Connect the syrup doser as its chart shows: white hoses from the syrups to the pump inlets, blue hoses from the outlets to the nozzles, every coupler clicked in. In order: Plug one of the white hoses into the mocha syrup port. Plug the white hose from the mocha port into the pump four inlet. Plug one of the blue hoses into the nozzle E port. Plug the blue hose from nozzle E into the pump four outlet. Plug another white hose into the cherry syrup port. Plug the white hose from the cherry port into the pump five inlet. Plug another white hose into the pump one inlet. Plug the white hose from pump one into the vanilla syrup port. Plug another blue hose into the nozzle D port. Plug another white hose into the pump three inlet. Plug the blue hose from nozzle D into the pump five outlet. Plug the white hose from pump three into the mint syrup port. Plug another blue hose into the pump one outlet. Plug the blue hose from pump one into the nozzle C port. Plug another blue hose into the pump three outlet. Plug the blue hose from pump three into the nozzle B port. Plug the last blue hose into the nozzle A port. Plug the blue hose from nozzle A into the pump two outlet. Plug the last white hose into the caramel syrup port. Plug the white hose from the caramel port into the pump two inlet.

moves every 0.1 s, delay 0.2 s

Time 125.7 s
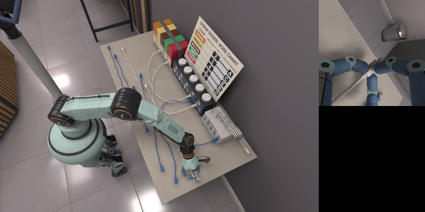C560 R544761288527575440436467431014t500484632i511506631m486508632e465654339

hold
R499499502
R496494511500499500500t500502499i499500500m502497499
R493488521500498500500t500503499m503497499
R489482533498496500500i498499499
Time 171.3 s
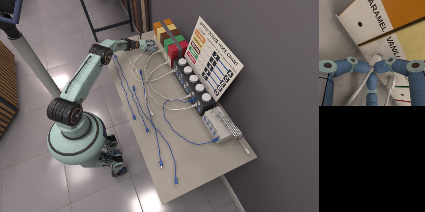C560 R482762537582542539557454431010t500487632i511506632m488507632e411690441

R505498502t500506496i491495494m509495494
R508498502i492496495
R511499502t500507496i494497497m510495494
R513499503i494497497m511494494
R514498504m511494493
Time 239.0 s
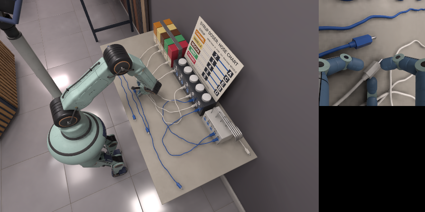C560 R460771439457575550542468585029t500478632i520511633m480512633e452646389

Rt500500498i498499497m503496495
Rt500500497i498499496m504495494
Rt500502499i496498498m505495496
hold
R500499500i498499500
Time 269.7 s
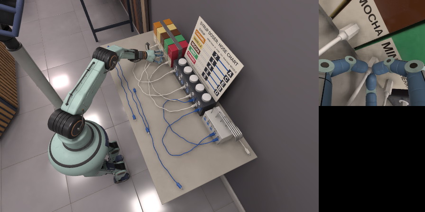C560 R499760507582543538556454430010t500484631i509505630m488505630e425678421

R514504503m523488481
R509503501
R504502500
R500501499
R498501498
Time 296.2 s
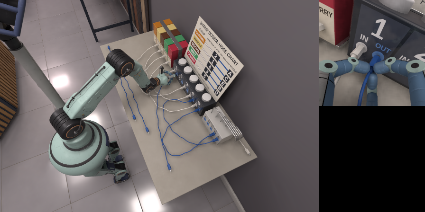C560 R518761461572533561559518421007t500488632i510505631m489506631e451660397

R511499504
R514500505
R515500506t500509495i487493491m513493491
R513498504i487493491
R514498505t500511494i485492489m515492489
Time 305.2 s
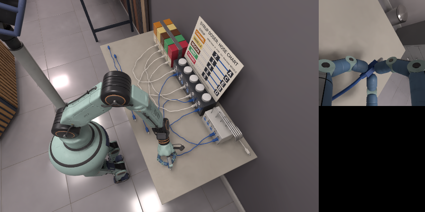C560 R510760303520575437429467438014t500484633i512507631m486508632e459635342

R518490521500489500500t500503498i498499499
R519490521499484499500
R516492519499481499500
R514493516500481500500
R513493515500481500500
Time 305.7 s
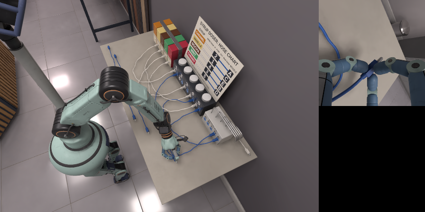C560 R519755312532574441442466426013t500485632i510506630m487509632e457633346

R513494514500481500500t500503499i499499500m504496498
R514495514500480499500i500499500m503497499
R514495514500481499500
R513496514499481500500t500503498m503496498
R514497514498481501500
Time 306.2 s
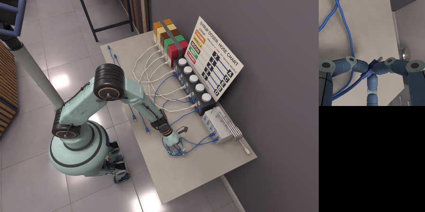C560 R526752321551574456472466410012t500485633i510505630m487509633e454629346

R514498513497481502500
R514498513495482502500m503497498
R514498513493483502500
R514498513492483502500
R513499513491483502500i499500499m504496497
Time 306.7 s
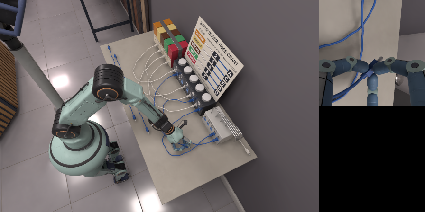C560 R534751329561573470504460409012t500485633i510505630m487509633e453629345

R513500512491484502500t500504498i498499499
R513500513490484501500m505495497
R513501513490484501500t500503499i501501501m503496498
R513501512491483500500t500503498i501501500m504496497
R513501511491484499500t500504497i500501500
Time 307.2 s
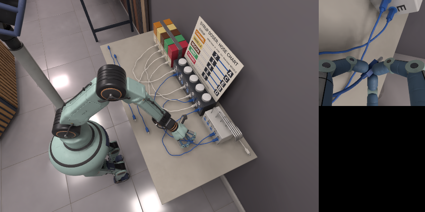C560 R541751336567571477532445423011t500485633i509505630m487509633e455631346

R513501511490484498500t500503498i500500501m503496498
R513502512490484498500
R514503512491484498500
R515503513490484497500
R517505514489485496500i500500499m503496497
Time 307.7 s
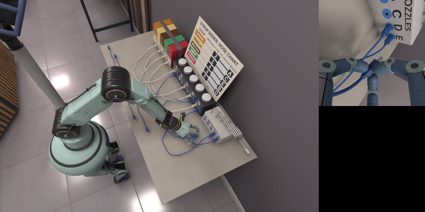C560 R549751343574566487551432447012t500485633i509505631m487509633e458634347

R519508516488488495500i499499498m504496496
R524515517490492495500t500504497i498499498m505495496
R526520517493495496500i499500500m504496497
R522520513t500503498i501501501m503496498
R515516509i501500501m504496497
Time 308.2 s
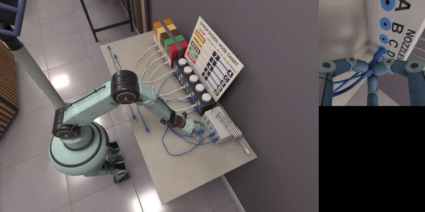C560 R560757352581558491554420473011t500485633i508505629m487509633e465643351

R507509504t500504497i500499499m505495496
R502503500500500500500t500503498i500499500m504495497
Ri501501501m502496498
Rt500502498i501501501
R500500501t500503498
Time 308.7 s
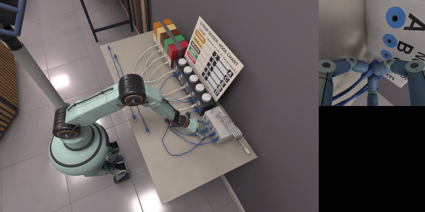C560 R565762355582557491553419475011t500485633i509505630m487509633e470652353

R504500502502502497500m503496497
R507500503504503494500i499500499
R506501501
R505500499
R505500499
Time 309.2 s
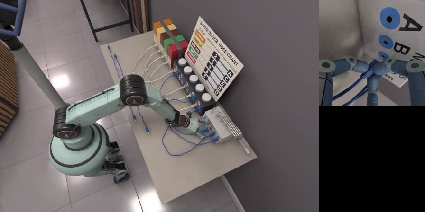C560 R567762356584553491549418471012t500485633i509506630m487509633e471654354

R505501499500500499500
R502500500501497496500
R500498502503494493500m504496497
R500497503504493492500i500500501m503496498
R501498503503493492500
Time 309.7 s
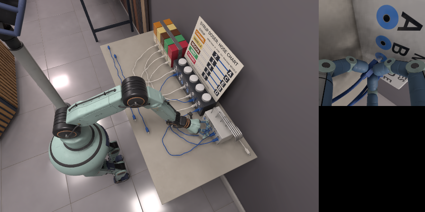C560 R569762356587550494546416471011t500485633i509505629m487509632e472655353

R502498503503494493500t500505497i499499500m504496497
R503498503503495493500i498499499m506495496
R504499503502495495500t500506496i497498498m507495495
R504500502501496497500t500507496i497498497m508494494
R504499502501498498500i497498498m509493494
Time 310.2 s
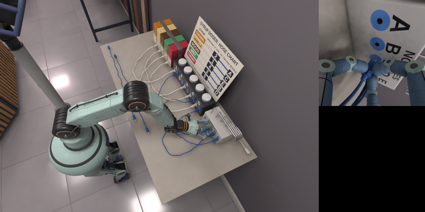C560 R569761358592538506538413470011t500484632i508505630m487509633e474658350

Rt500507496i498498498
R503499501500500499500
hold
hold
Rt500506497i499500500m507494495
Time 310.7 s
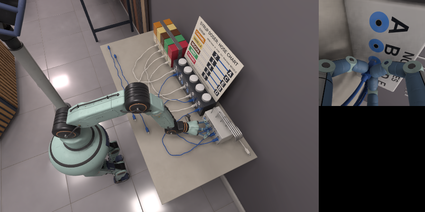C560 R570761358593536509537412470009t500485632i505503627m487509633e475659349

R501499500t500502499i499500500m502498499
Rt500499500i501501500m499501500
R500500500t500497500i503501500m497501500
R497501497500499499500m498501500
R494502495499497498500i502501500
R493503494499496498500
R493502495500497499500t500501500i502502506m504496500
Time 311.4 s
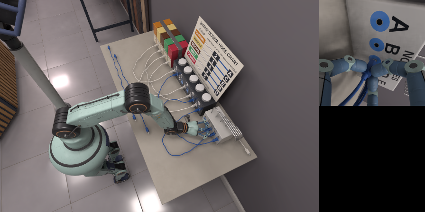C560 R569761357593535510536412470013t500482633i507504627m485510633e475659348

hold
R500500500500499499500
R502500501t500503499i499500500m502498498
R502500501500500500500t500509496i491495493m509495493
R502499502t500505500i500500499m502499500
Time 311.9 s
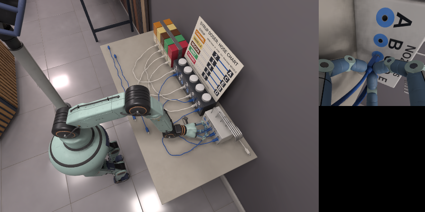C560 R567761356593533514536411472012t500483633i510506633m489507633e475660346

R504498503t500503498i496497497m504498497
R507498504t500508494i490494492m511493492
R510499506t500513491i484490487m517490486
R512499506t500514491i484491487m518490486
R515499507t500515490i482490485m519490485
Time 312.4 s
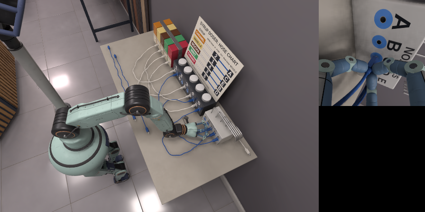C560 R568761357593534514536411472010t500484632i508505631m488506631e475660346

R515498508t500516489i482490484m520489484
R515498508i481489484m521489484
R515499507t500518488i480489482m522489482
R516501505t500519488i479489481m523488481
R516502505i479488481
R514502504
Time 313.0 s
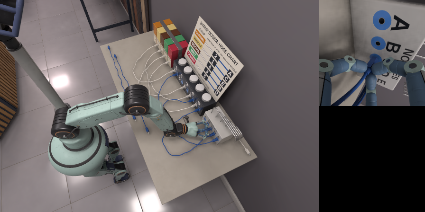C560 R568761357593535513537411472010t500483632i508504630m488505630e475660347

R509501503
R504500501
R501500500
R499501499
R499501499t500517487i480489481m521489481
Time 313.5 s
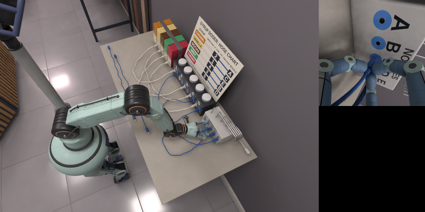C560 R568761357593534514536411472010t500483632i508504631m488505631e475660347

Rt500516488i482490484m520489483
Rt500514490i484491487m518490485
Rt500513491i486492489m516491487
Rt500511491i487493490m515492487
Rt500510492i489494491m514492488
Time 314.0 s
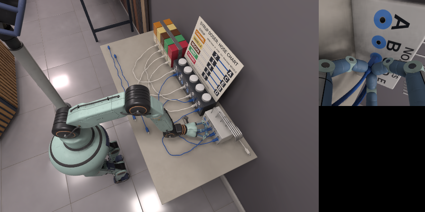C560 R568761357593533514536411472009t500484633i508504631m489506633e475660346

R502499499i489494492m513493489
R505499499t500509493i490494493
R508499501m512493490
R511499504t500510493i489494493m513493489
R514498506t500512492i487494492m515492488
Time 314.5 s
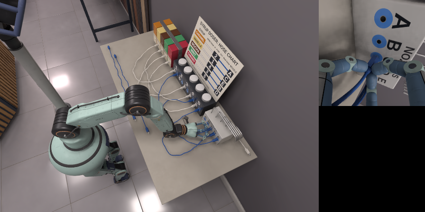C560 R568761356593534514536411472009t500484633i508504631m489506633e475660346

R516498507t500515491i485492489m518492486
R516497507t500517489i482491486m520490483
R516497507t500519488i480490484m522489481
R515500505i480490482m522489480
R514502503t500519488i480489483m523489480
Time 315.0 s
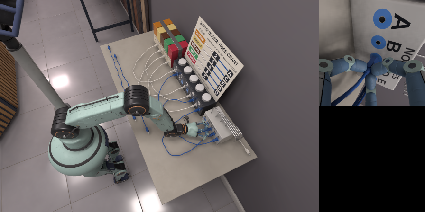C560 R569760357593534514537411472010t500482632i508503630m488505632e475660347

R513503503
R511502502
R505501501
R500501499
R497501498
